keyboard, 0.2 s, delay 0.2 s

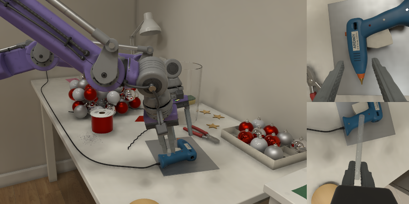R 54 367 677, 22 92 34, 98 -21 -8, 10. L 117 437 910, 22 95 -22, -95 16 -26, 53. Camera 496, 1 33 94, 100 -3 0

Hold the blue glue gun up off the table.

R> x10 L> d2 f10 s3
